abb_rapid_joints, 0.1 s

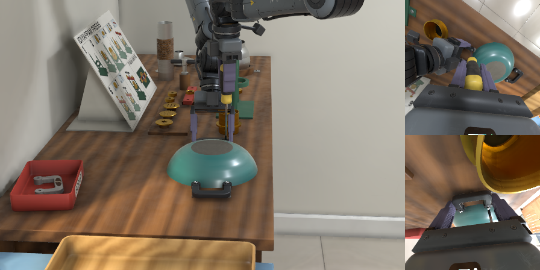R joints -7 34 -86 77 19 -15 17, 72 -102 22, 26 42 -87, -85 52 0, 85. L joints -1 14 -86 99 0 -85 70, 57 -56 176, 0 0 -100, 28 96 0, 30. Torso joints 740. Base. Camera 910 1319 643, -46 -81 -35, -87 50 -1
T_ROB_R: MoveAbsJ [-7.2,34.0,-86.0,77.3,18.7,-14.9,17.3], vmax, fine, tool0;
T_ROB_R: g_MoveTo 84.9;
T_ROB_L: MoveAbsJ [-1.1,14.4,-86.2,99.4,-0.2,-85.1,70.4], vmax, fine, tool0;
T_ROB_L: g_MoveTo 29.9;
Set_torso [740.5];
Set_base [0.0,0.0,0.0];

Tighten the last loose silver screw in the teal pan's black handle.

T_ROB_R: MoveAbsJ [-7.1,34.1,-86.0,77.4,18.3,-14.8,17.5], vmax, fine, tool0;
T_ROB_R: g_MoveTo 75.0;
T_ROB_L: MoveAbsJ [-1.2,14.2,-86.7,98.8,2.0,-84.6,72.8], vmax, fine, tool0;
T_ROB_L: g_MoveTo 0.2;
Set_base [0.1,0.2,0.0];
